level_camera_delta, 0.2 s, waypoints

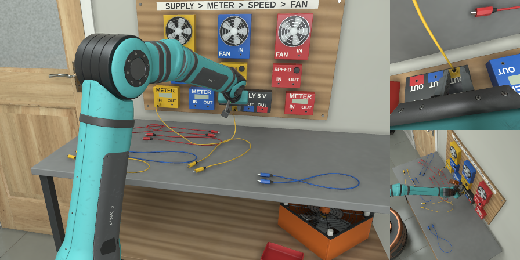R 158 399 1231, 17 65 74, -98 0 22, 24. Camera 499, -1 37 93, 100 2 0

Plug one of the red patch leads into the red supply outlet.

R496490490500500500500
